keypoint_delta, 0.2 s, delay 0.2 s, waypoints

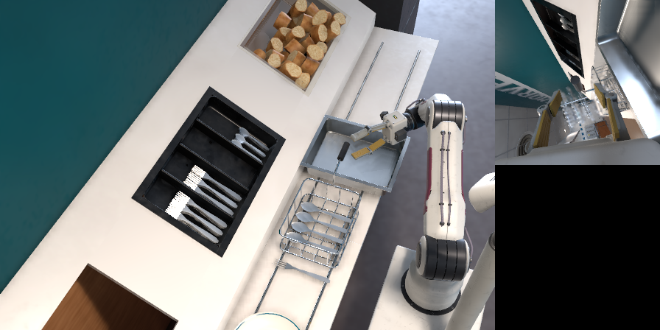R 277 1462 1279, -90 8 -44, 11 99 -5, 76. Camera 1643, -5 77 64, 100 6 0

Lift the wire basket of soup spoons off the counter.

R451512475507510496489462504
